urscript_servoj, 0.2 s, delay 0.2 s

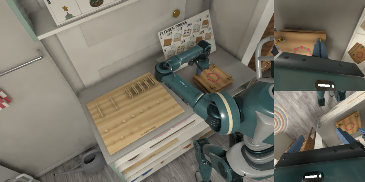R joints 155 51 -111 118 -41 101 -117, 286 -205 322, 0 0 -100, 0 100 0, 110. L joints 98 35 -98 101 -84 85 165, 455 126 75, 0 -1 -100, 99 16 0, 2. Torso joints 347. Base. Camera -301 538 980, 62 0 -79, -15 -98 -12
servoj([2.7126, 0.8970, -1.9442, 2.0510, -0.7189, 1.7620, -2.0383]) # right
rq_move(0) # right
servoj([1.7019, 0.6124, -1.7018, 1.7652, -1.4728, 1.4918, 2.8772]) # left
rq_move(250) # left
set_torso([0.347])
set_base([0.000, 0.000, 0.0000])

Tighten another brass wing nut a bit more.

servoj([2.7120, 0.8934, -1.9435, 2.0428, -0.7176, 1.7659, -2.0415]) # right
servoj([1.7019, 0.6105, -1.7154, 1.7638, -1.4754, 1.4785, 2.6757]) # left
rq_move(248) # left
set_torso([0.345])
